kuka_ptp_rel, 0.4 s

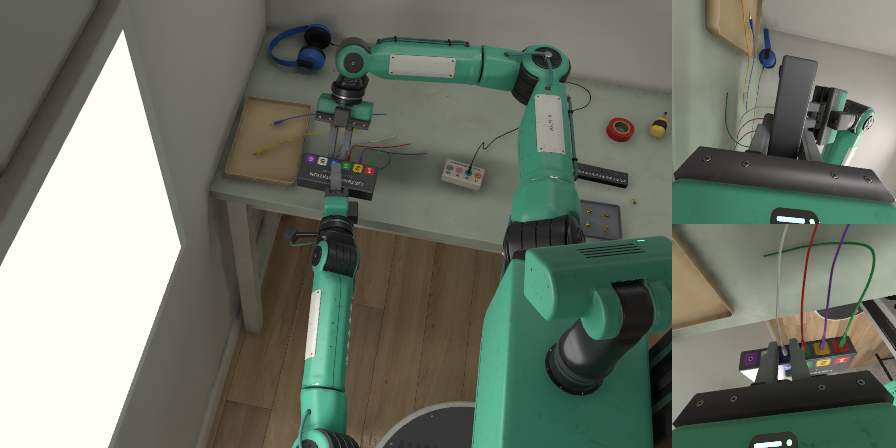R joints -31 91 31 98 121 -85 99, 469 -513 122, 1 50 -86, -100 3 0, 15. L joints 52 -18 -78 73 -157 10 -65, 464 -465 117, 18 -98 0, 1 0 100, 30. Torso joints 539. Camera 346 428 1314, 7 -54 -84, -98 -19 4

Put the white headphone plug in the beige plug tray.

R: PTP_REL {A1 -0.13, A2 0.12, A3 -0.12, A4 -0.18, A5 0.15, A6 0.08, A7 -0.23}
R: GRIP(0.4)
L: GRIP(0.5)
